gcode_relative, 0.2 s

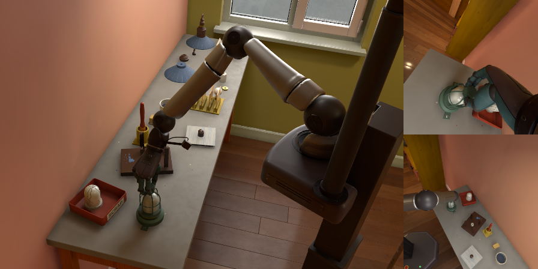R 471 283 143, 0 0 -100, -24 97 0, 24, tips 12 23 124, 24 61 125, 6 63 125, -10 43 56, -22 42 51. Base. Camera -237 965 1134, 48 -64 -61, -76 -64 7

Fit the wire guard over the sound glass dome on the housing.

G91 G1 X0.4 Y0.1 Z-1.2 A-0.1 B0.0 C-23.2 S8.9
